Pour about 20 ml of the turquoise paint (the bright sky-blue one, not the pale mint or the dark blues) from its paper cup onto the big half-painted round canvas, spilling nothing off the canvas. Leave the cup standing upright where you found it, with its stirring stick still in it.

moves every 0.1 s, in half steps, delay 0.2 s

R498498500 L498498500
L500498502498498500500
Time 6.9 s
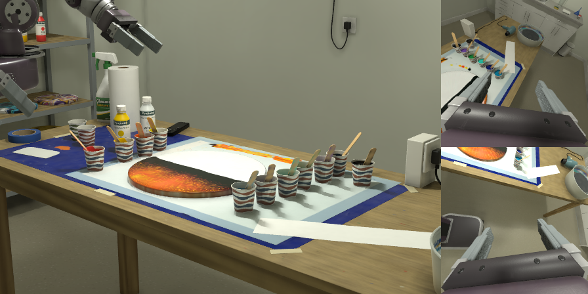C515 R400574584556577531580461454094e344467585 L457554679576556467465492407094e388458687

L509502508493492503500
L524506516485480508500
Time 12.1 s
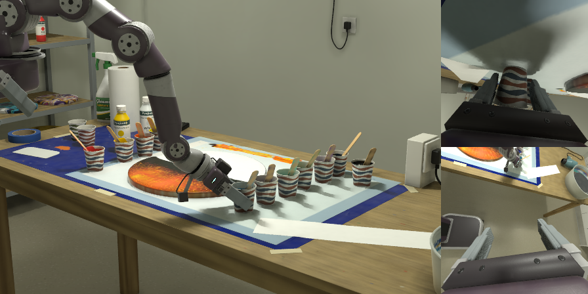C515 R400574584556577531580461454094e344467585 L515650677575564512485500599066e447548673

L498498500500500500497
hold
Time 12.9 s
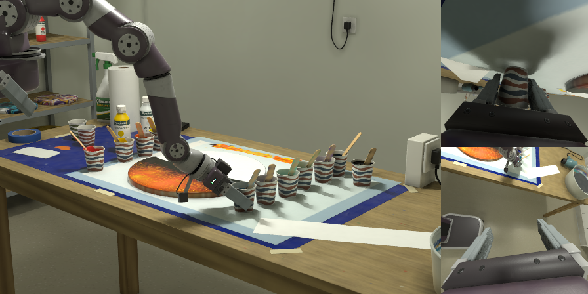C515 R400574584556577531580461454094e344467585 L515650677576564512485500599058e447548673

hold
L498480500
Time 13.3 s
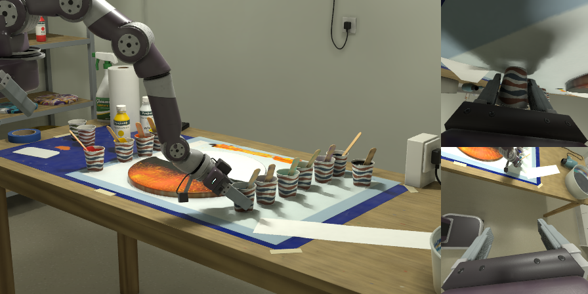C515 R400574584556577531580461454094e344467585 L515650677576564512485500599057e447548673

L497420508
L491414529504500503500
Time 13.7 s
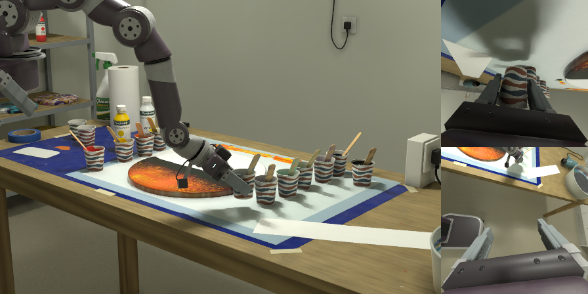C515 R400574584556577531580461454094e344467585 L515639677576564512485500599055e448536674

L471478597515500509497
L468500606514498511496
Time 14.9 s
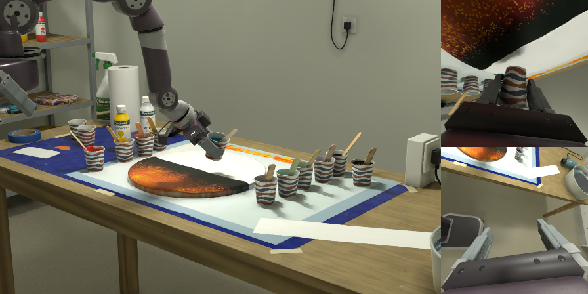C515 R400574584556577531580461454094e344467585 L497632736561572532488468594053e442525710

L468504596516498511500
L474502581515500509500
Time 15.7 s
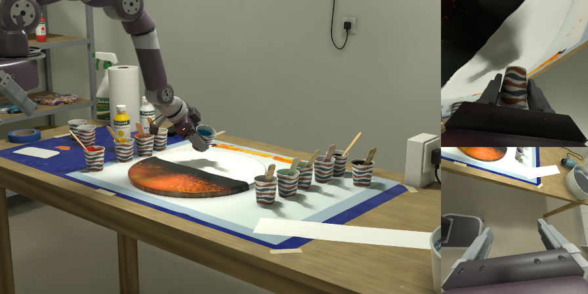C515 R400574585556577531580461454094e344467585 L488635766552573545493452587053e435529725

hold
hold
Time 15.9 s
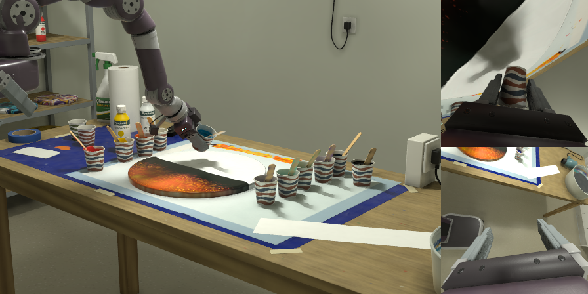C515 R400574584556577531580461454094e344467585 L488635765552573545493452587053e435529725

L498496502511500506500
L497494504520500512500
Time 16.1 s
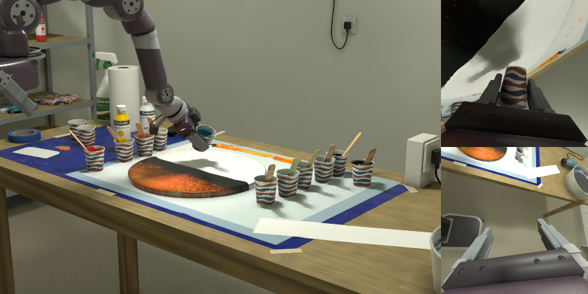C515 R400574584556577531580461454094e344467585 L488635765552573545493452587053e435529725

L496496501526500517500
L496496501526500517500
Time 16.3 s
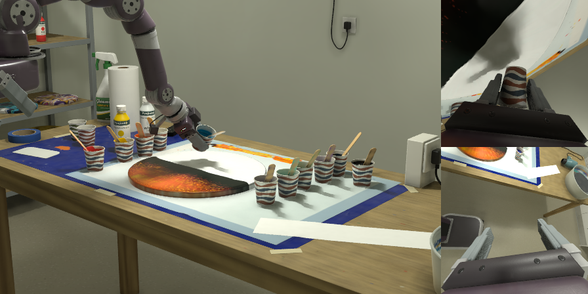C515 R400574585556577531580461454094e344467585 L488634766551572546494449586053e436529724

L496496501525498518500
L496496501526498517500
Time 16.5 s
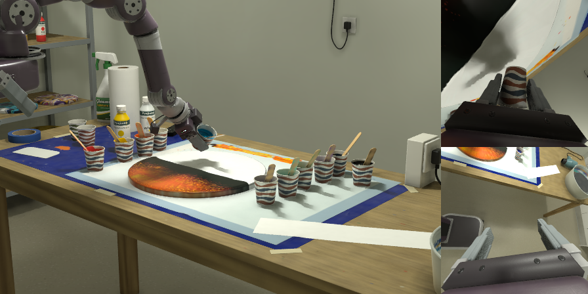C515 R400574584556577531580461454094e344467585 L487634766547571552497442581053e438529722

L496496501528500517500
L498498500526500517500
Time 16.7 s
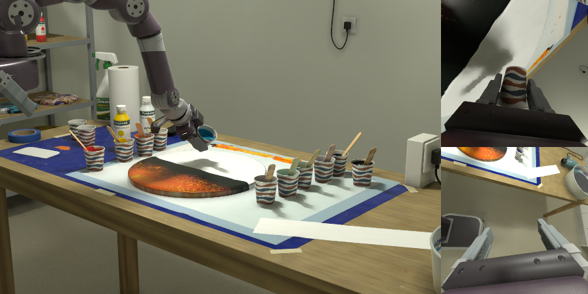C515 R400574584556577531580461454094e344467585 L487634766543569559501435576053e440530720

L498498500516500511500
hold
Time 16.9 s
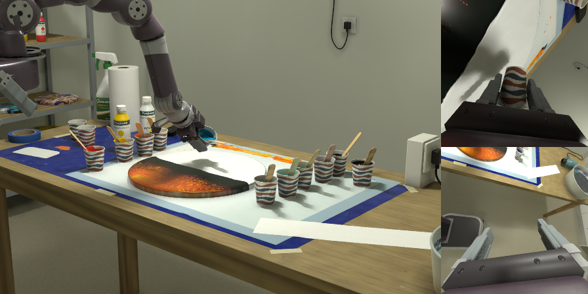C515 R400574584556577531580461454094e344467585 L487634767539565565505428569053e442532717

L498496500502500500500
hold
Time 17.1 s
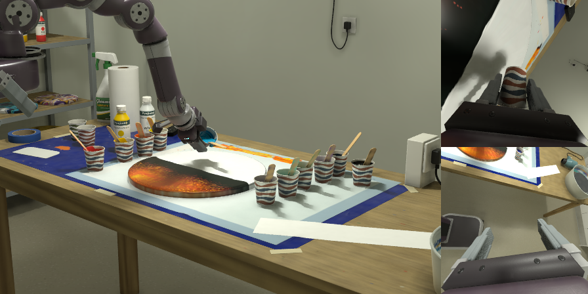C515 R400574584556577531580461454094e344467585 L487634767535563569509424564053e443534715

L498496500502500500500
hold
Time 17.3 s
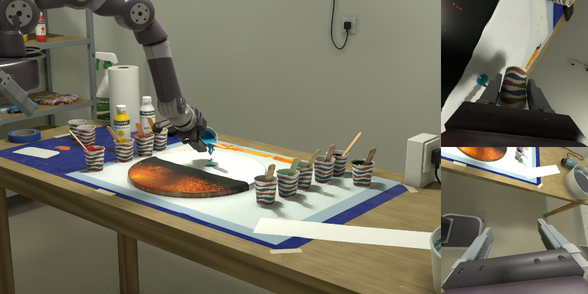C515 R400574584556577531580461454094e344467585 L487634767535562570509424564053e443534715

L498498500502500500500
hold
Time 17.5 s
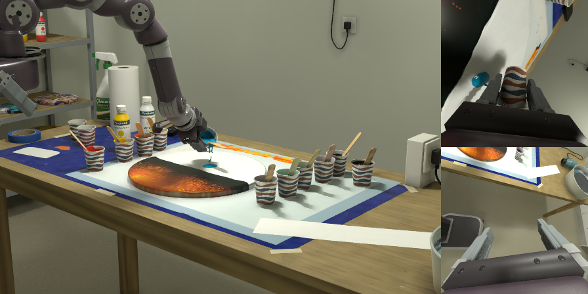C515 R400574584556577531580461454094e344467585 L487634767535562570509423563053e443534715

hold
L496498499502500502500
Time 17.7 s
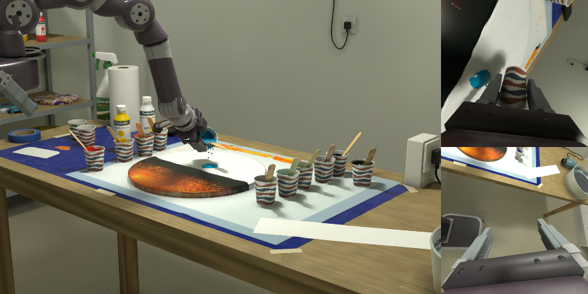C515 R400574584556577531580461454094e344467585 L487634767535562571509423563053e443534715

hold
hold
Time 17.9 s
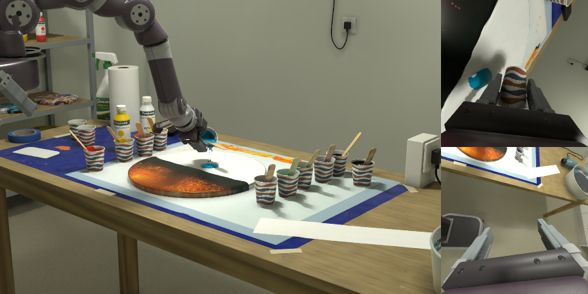C515 R400574584556577531580461454094e344467585 L487634767535562571509423563053e443534715

hold
L498496500502500500500
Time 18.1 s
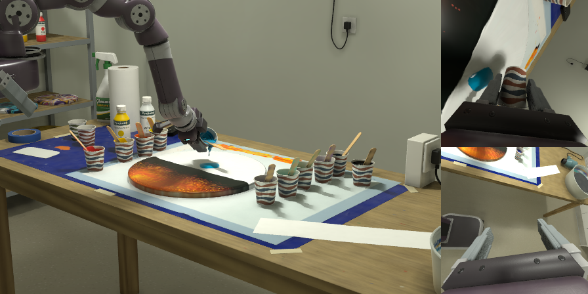C515 R400574584556577531580461454094e344467585 L487634767534561571510422562053e444535715

hold
L498498500502500500500
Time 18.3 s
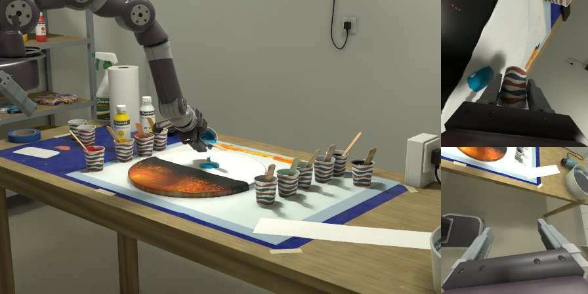C515 R400574584556577531580461454094e344467585 L487634767534561571510422562053e444535715

hold
hold
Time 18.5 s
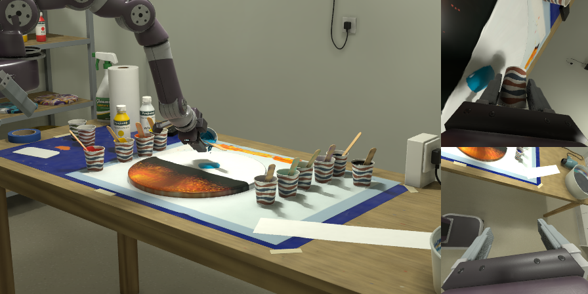C515 R400574584556577531580461454094e344467585 L487634767534561572511422562053e444535714

L498494500489500492500
L498494500478500484500
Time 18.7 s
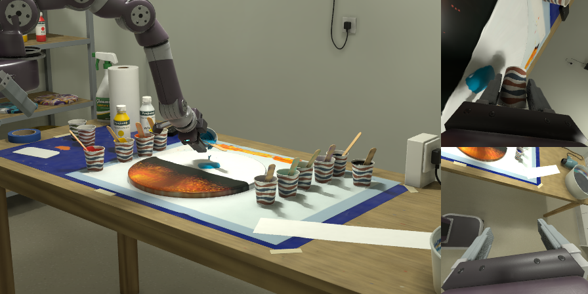C515 R400574584556577531580461454094e344467585 L487634767534561572511422561053e444535714

L496496499473500481500
L498498500473500481500
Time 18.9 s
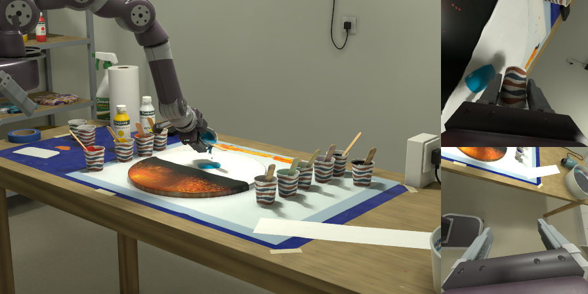C515 R400574584556577531580461454094e344467585 L487634767535562570509423563053e443534715

L500498498471500481500
L501498496471500481500
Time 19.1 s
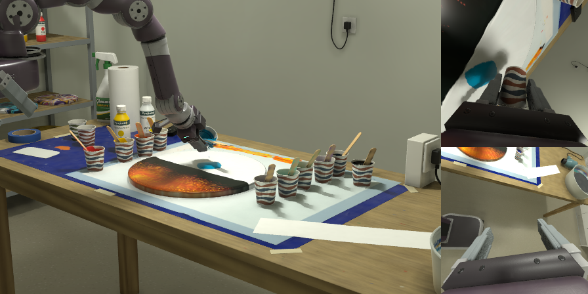C515 R400574584556577531580461454094e344467585 L487634766539566564504429570053e441532718

L501498496473500481500
L499500496475502482500
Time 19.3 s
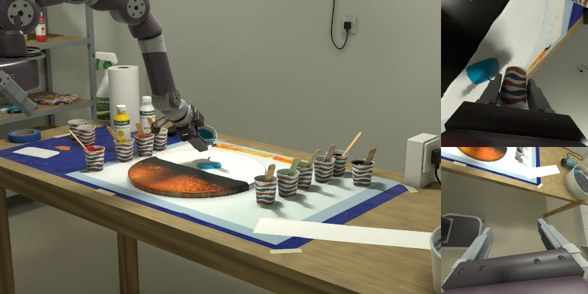C515 R400574584556577531580461454094e344467585 L487634766545570556498438579053e438530721

L499500496482502489500
hold
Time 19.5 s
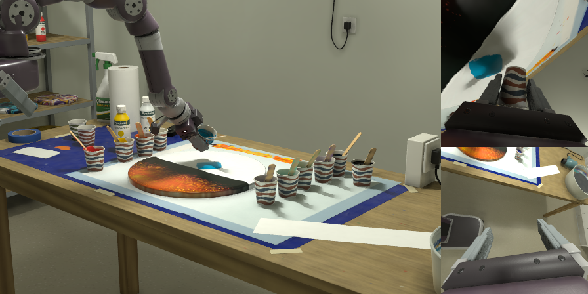C515 R400574584556577531580461454094e344467585 L488634766550571549494446584053e436529724

hold
hold
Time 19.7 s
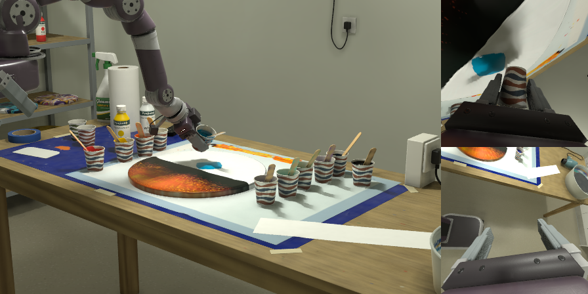C515 R400574584556577531580461454094e344467585 L488635765552572545493451587053e435529724

hold
L504494476496500497500
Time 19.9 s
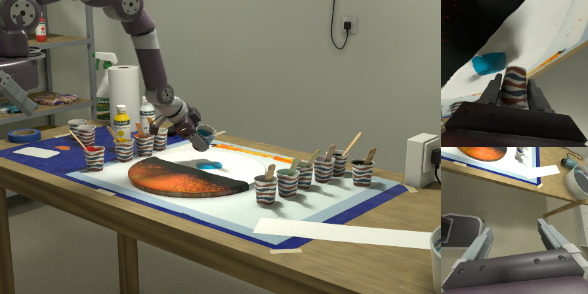C515 R400574585556577531580461454094e344467585 L488635765552573545493451587053e435529725

L512492451493500493500
L521492424488500490500
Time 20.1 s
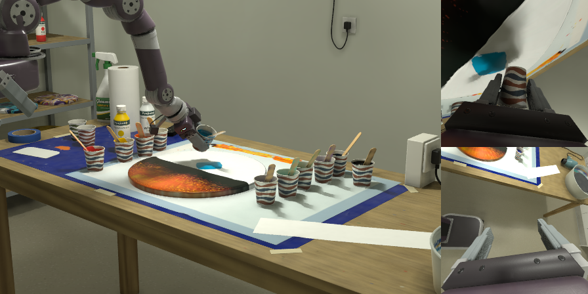C515 R400574584556577531580461454094e344467585 L488635765552572545493451587053e435529725

L526492409486500489500
L527490399484500489500
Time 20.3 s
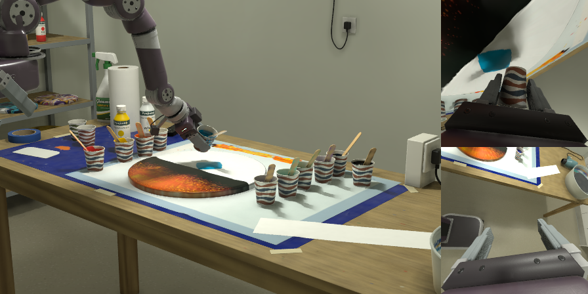C515 R400574585556577531580461454094e344467585 L489634761554572543492454588053e436528722

L530488394482500489500
L531488392482502489500
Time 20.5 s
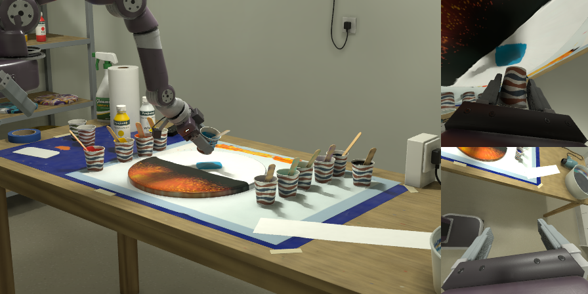C515 R400574584556577531580461454094e344467585 L492633752556572540490459590053e438527718

L531488392482502487500
L533488392482502487500
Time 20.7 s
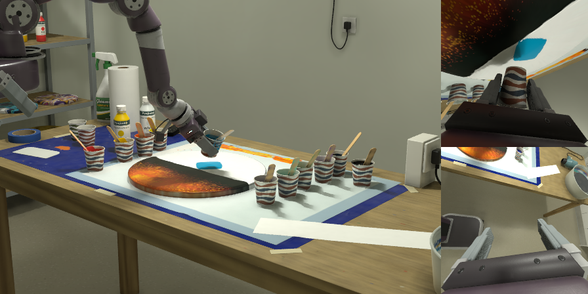C515 R400574584556577531580461454094e344467585 L495632741559572535488465593053e441525712

L531488392484500489500
L531488392484500489500
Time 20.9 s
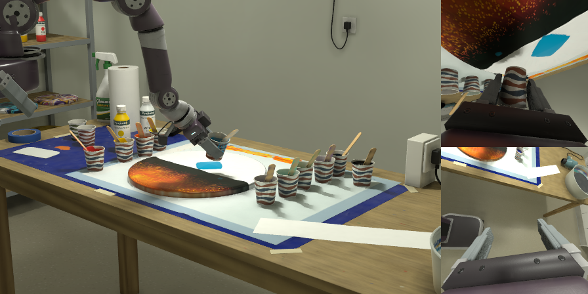C515 R400574584556577531580461454094e344467585 L499631730563572531487471595053e443524706

L530486394484502489500
L532484394484502487500
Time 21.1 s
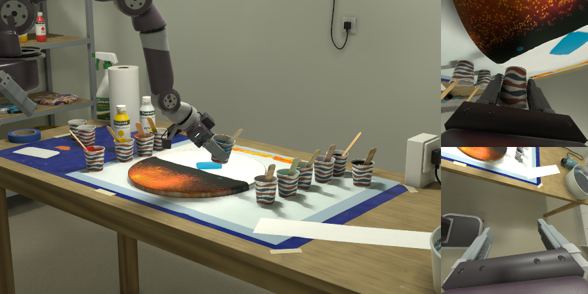C515 R400574584556577531580461454094e344467585 L502630718565571527486477596053e445523699

L530486394484500489500
L530494394486500489500
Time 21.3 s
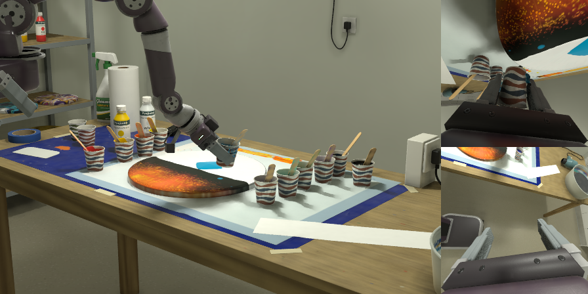C515 R400574584556577531580461454094e344467585 L506630707568570523485483597053e446523692

L530506397486502489500
L523536415488502490500
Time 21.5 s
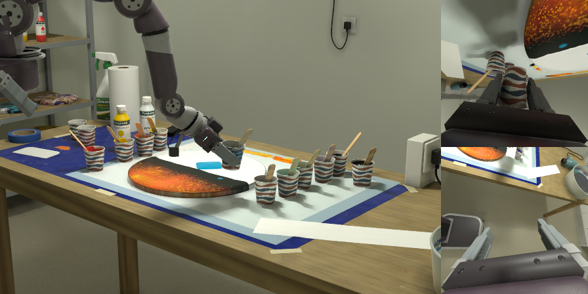C515 R400574584556577531580461454094e344467585 L509628696571568519484489598053e447523685

L517564434489502492500
L508582465
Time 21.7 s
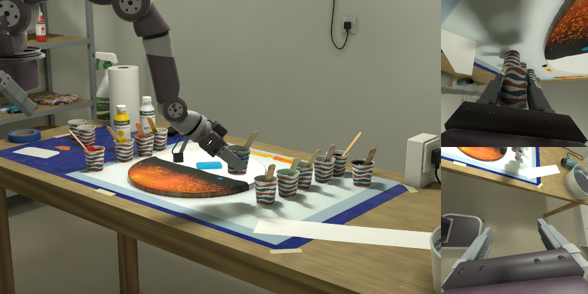C515 R400574584556577531580461454094e344467585 L513629686573566516484494599053e447525678

L500580488
L494558499
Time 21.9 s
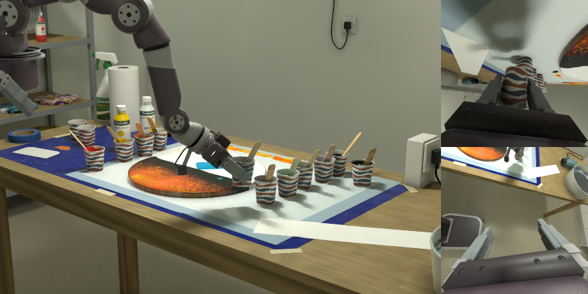C515 R400574584556577531580461454094e344467586 L515638677575565513484499599053e448538673

L494530501
L496514501
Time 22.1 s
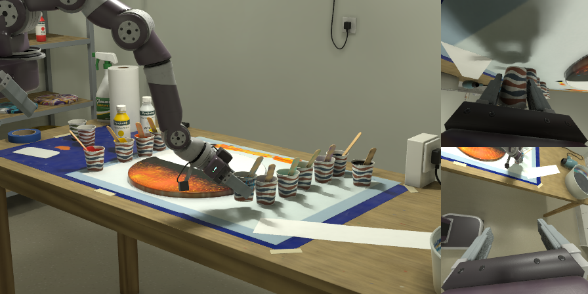C515 R400574584556577531580461454094e344467586 L516646676575565512484499599053e447545673

L498506502
L498502502
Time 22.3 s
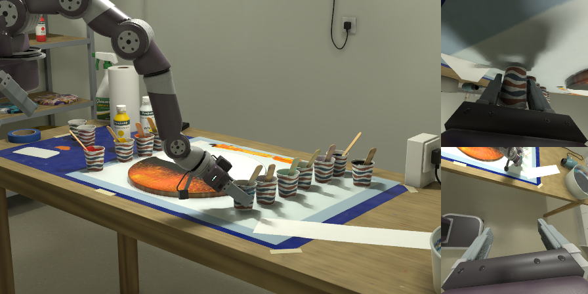C515 R400574584556577531580461454094e344467586 L515648676575565512485500599053e447547673

L498500502
hold
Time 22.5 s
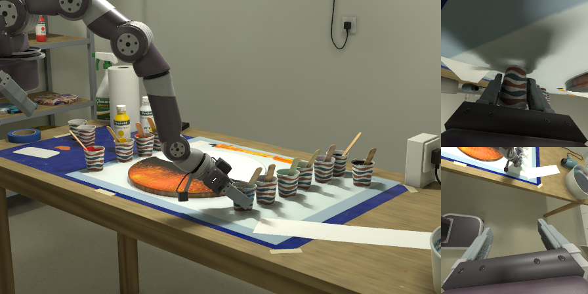C515 R400574584556577531580461454094e344467585 L515649676576564512485500599053e447548673

hold
hold
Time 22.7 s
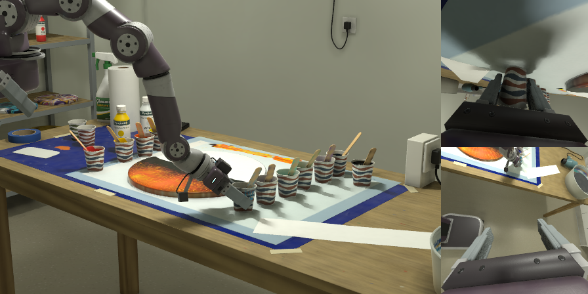C515 R400574584556577531580461454094e344467585 L515650676576564512485499599053e447548673

L498498500498500500523
hold
